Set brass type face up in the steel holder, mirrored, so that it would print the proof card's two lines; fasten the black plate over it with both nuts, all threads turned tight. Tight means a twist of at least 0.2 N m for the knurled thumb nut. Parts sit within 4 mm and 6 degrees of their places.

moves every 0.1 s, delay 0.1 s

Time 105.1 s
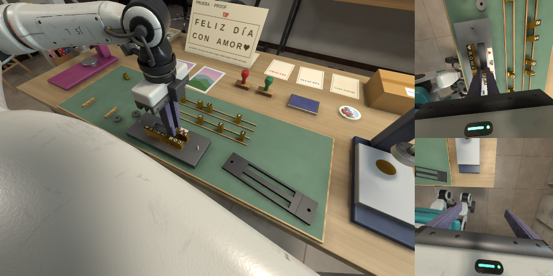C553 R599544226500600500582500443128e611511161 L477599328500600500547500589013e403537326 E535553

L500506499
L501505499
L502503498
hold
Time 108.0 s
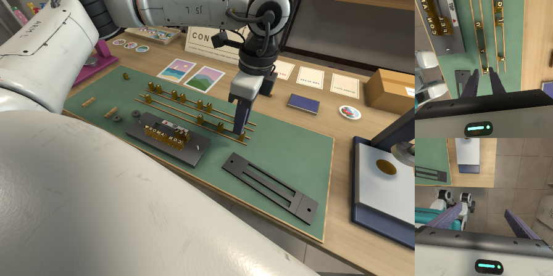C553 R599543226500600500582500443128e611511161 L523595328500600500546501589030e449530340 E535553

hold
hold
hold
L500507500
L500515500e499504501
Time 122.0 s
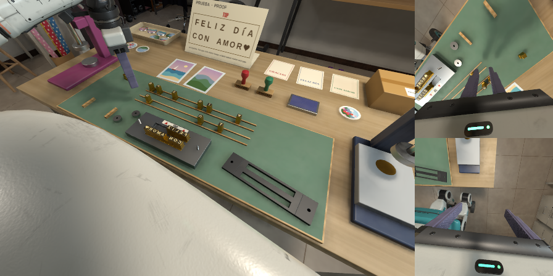C553 R599544226500600500582500443128e611511161 L434594380501600499447501585030e393538318 E535553

L468501543501475501500e517493515
L470501541501479501500
L473502537501483501500
L480504529502488501500
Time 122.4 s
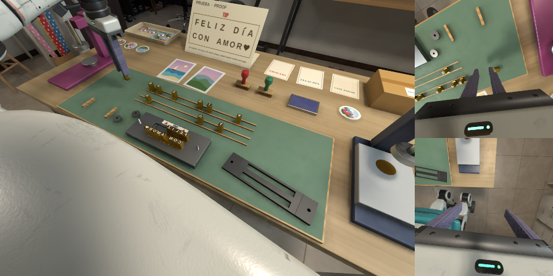C553 R599544226500600500582500443128e611511161 L422594395501600498425502566030e400536323 E535553

L487508519502493502500
L493508510501496502500
L498504505
L500501502501500500500
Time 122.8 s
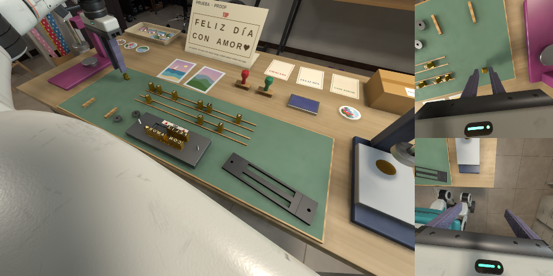C553 R599544226500600500582500443128e611511161 L417597402500600499418500557030e407536328 E535553

hold
hold
L500509500
L500518500
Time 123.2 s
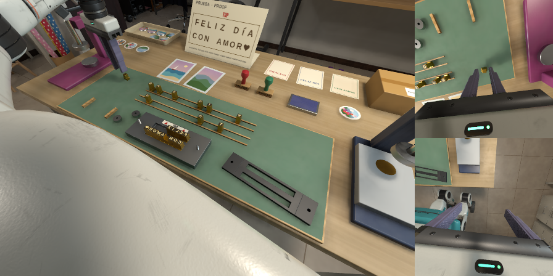C553 R599544226500600500582500443128e611511161 L417598402500600500418500558030e406536328 E535553

L500520501
L501516501500500500478
L501509500
L500503500
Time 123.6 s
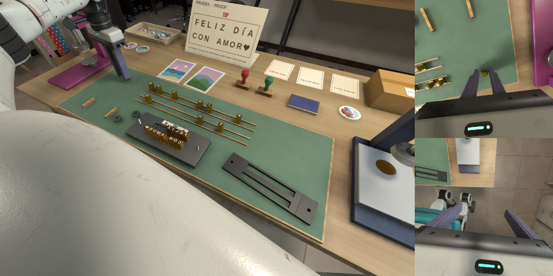C553 R599544226500600500582500443128e611511161 L417605402500600500418500558029e406538328 E535553

hold
L500499500
L500494500
L500487500500500500495
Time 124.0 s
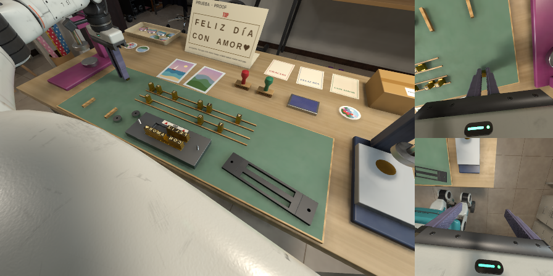C553 R598544226500600500582500443128e611511161 L417604402500600500418500558013e406538328 E535553

L500479500
L501474499
L507475491500504500500
L514479480500510500500
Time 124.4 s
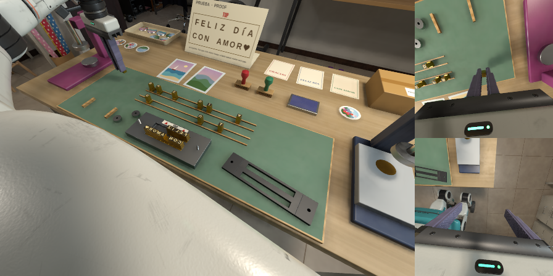C553 R599544226500600500582500443128e611511161 L418594401500600500420500560013e405536327 E535553

L521487470500515500500
L527494463499519500500
L529499460499522500500
L529500459499524499500
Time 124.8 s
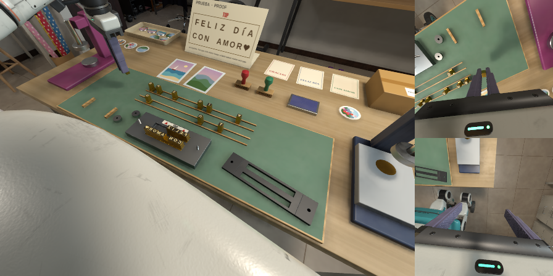C553 R599544226500600500582500443128e611511161 L427590388499600501435498576013e397536321 E535553

L529501458498526499500
L530501459498528500500
L530501459498529500500
L530500459498529499500
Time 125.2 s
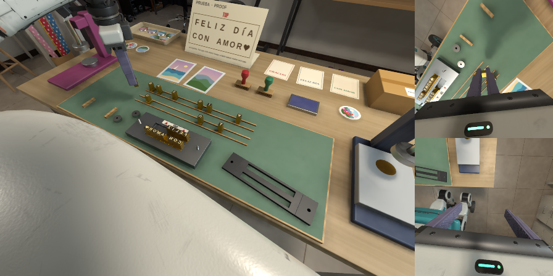C553 R599544226500600500582500443128e611511161 L441590369499600501476499597013e391538315 E535553

L530500459499528499500
L530501459499527500500
L530501459498526500500
L530501459498525499500
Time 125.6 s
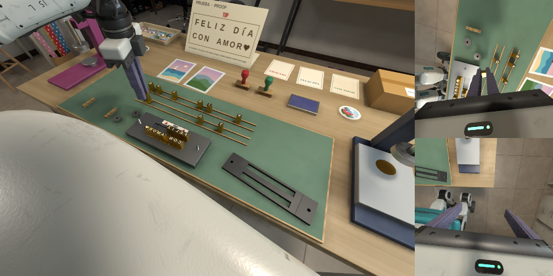C553 R599544226500600500582500443128e611511161 L454591351499600501516499599013e391538315 E535553

L529501461499522499500
L527502463499518500500e509495508
L522505470499513500500e508494507
L516509479499509499500
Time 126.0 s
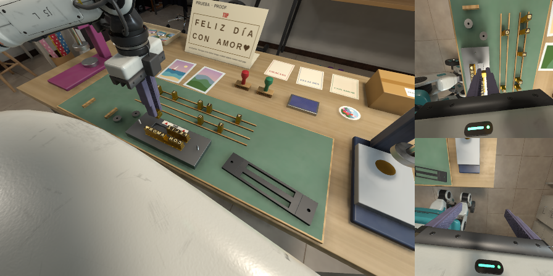C553 R599544226500600500582500443128e611511161 L466592336499600501543499590013e394537318 E535553

L509514488499505499500
L503516496
L500514500
L500510500
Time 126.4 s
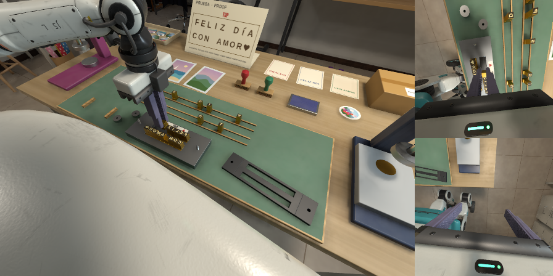C553 R599544226500600500582500443128e611511161 L468598333500600500547500588013e394537318 E535553

hold
hold
hold
L500502499
L500505499
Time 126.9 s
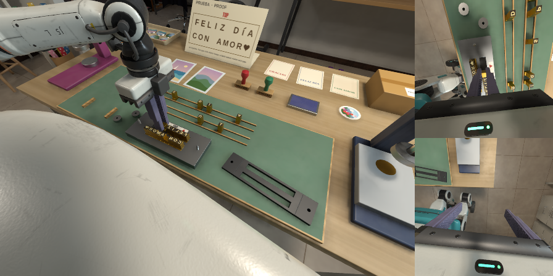C553 R599544226500600500582500443128e611511161 L468599333500600500547500588013e394538318 E535553

L501504500
L501502502
L501504502
L501505500
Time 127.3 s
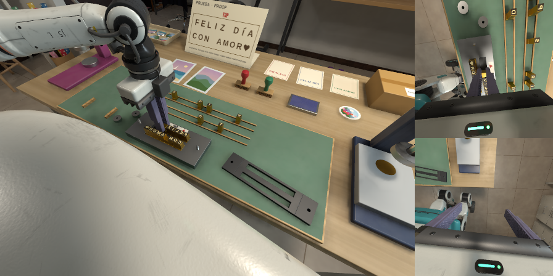C553 R599544226500600500582500443128e611511161 L468600333500600500547500588013e394538319 E535553

L501504498
L502503498
L501502499
hold
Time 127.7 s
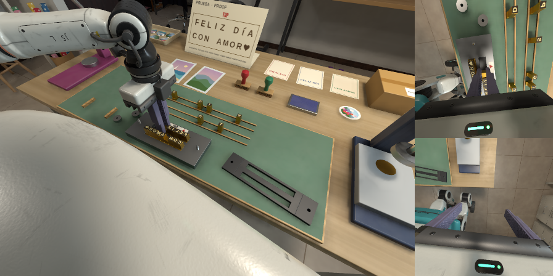C553 R598544226500600500582500443128e611511161 L469602332500600500547500588013e395538319 E535553

hold
hold
L501500499499500500510
L501500499499500500506
hold
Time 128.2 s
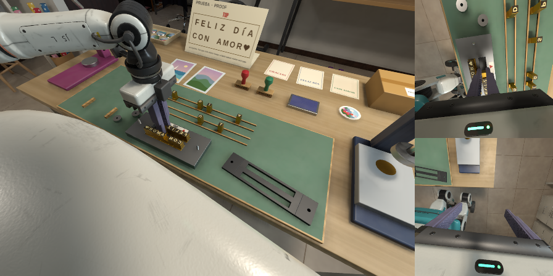C553 R599544226500600500582500443128e611511161 L469602332500600500547500589013e395538319 E535553

hold
hold
hold
L499494500
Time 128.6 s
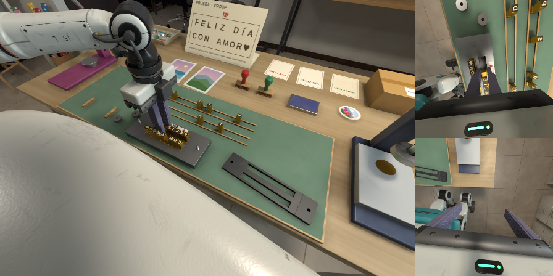C553 R599544226500600500582500443128e611511161 L469602332500600500547500588019e395538319 E535553

L499482500
L496477508501500500511
L489482521
L481490533
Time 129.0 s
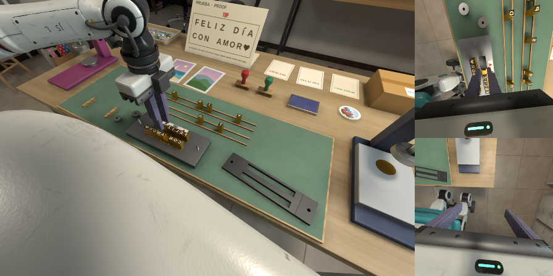C553 R599544226500600500582500443128e611511161 L467595335500600501547500588019e394537318 E535553

L476496541
L473499545
L473500546
L475501543
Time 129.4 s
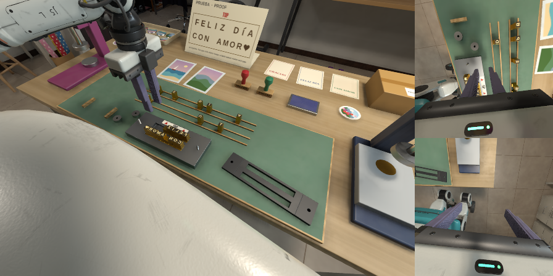C553 R599544226500600500582500443128e611511161 L457593353500600500547500588030e392538316 E535553

L478503538
L483505529
L489508519
L494508510
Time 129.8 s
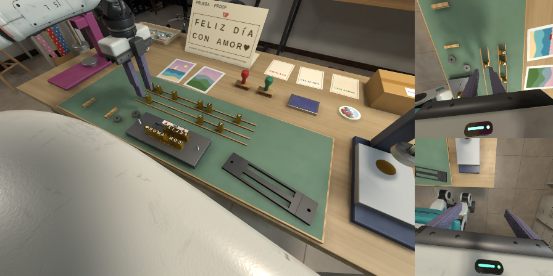C553 R599544226500600500582500443128e611511161 L449595366500600499547500588030e393538317 E535553

L498504504
hold
L500500500500500500500
hold
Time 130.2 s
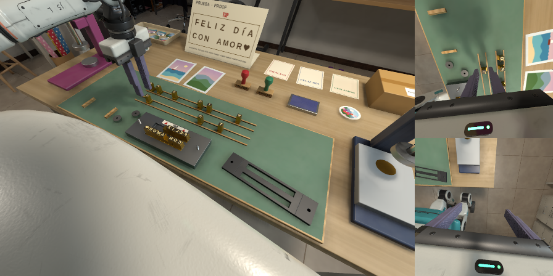C553 R599544226500600500582500443128e611511161 L447597369500600500547500588030e393538317 E535553

hold
L500508500
L500516500
L500517500
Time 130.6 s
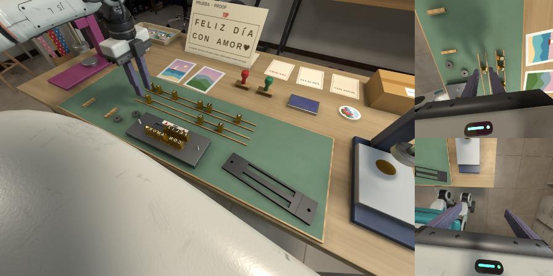C553 R599544226500600500582500443128e611511161 L447598369500600500547500588030e393539317 E535553

L500514500
L499508500
hold
L500500500
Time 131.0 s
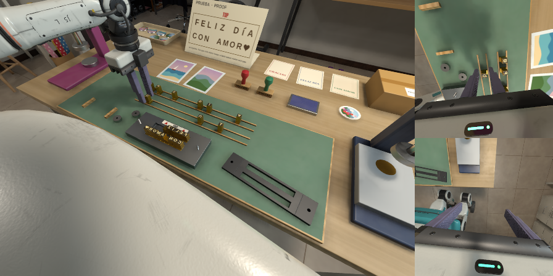C553 R599544226500600500582500443128e611511161 L447604369500600500547500588030e393539317 E535553

L501500500500500500478
hold
L500500500
hold
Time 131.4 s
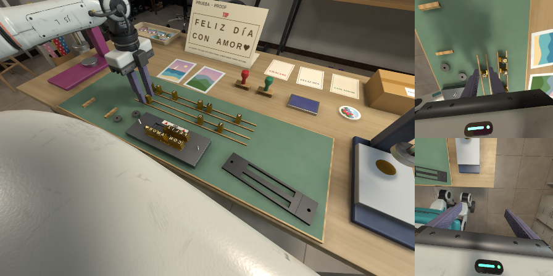C553 R599544226500600500582500443128e611511161 L447604369500600500547500588024e393539317 E535553

hold
hold
L500499500
L500494500500500500495
L500486500
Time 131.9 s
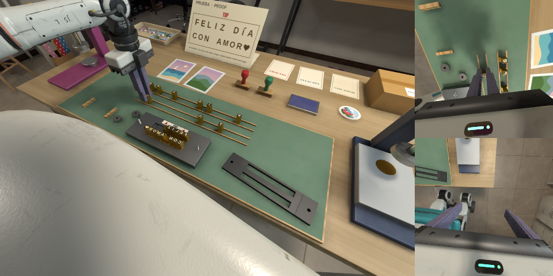C553 R599544226500600500582500443128e611511161 L447604369500600500547500588013e393539317 E535553

L500479500
L501474498
L505475491
L510479482
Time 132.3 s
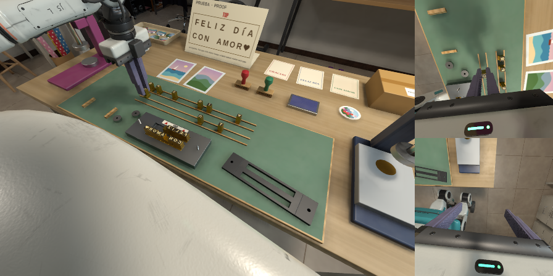C553 R599544226500600500582500443128e611511161 L447594368500600500547500588013e393538317 E535553

L515488471
L519494463
L521498459
L520500459
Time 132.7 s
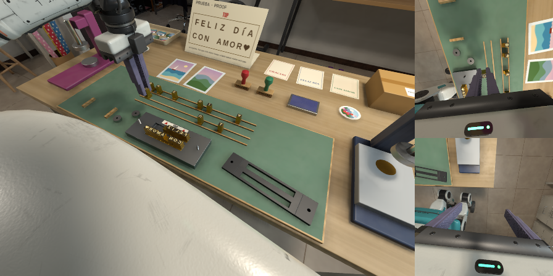C553 R599544226500600500582500443128e611511161 L453589357500600501547499588013e392538316 E535553

L519501461
L519502464
L516505471
Re500500501 L511509479e502497502
